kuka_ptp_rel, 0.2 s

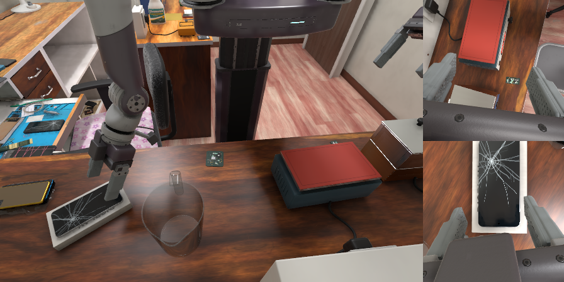R joints 28 66 9 97 27 -28 -7, 477 -468 90, 37 -44 -82, -76 -65 1, 79. L joints 35 18 22 121 62 45 1, 369 235 296, 29 -56 -78, -96 -11 -28, 94. Torso joints 887. Camera 782 -234 531, -68 6 -73, 10 100 0

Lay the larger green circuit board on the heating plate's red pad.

R: PTP_REL {A1 -2.13, A2 -3.58, A3 4.66, A4 6.48, A5 -8.32, A6 -6.49, A7 5.06}
